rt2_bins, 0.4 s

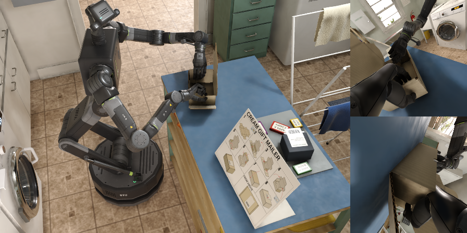R 558 -99 60, 94 -11 -31, 10 99 -5, 0, tips 18 37 107, 19 51 107, 7 45 62, -10 43 56, -22 42 51. L 497 97 50, -13 -18 -97, 1 98 -19, 37, tips 16 -23 124, 21 -74 125, 4 -76 125, -12 -76 121, -28 -74 109. Base. Camera 402 -1499 1412, -2 68 -73, 100 -2 -4

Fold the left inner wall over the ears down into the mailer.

0 128 128 128 128 128 128 255 128 128 128 128 128 128 128 128 128 128 128 128 128 128 128 128 131 125 159 140 124 182 128 125 128 128 131 128 128 131 128 128 128 128 128 130 128 128 128 128
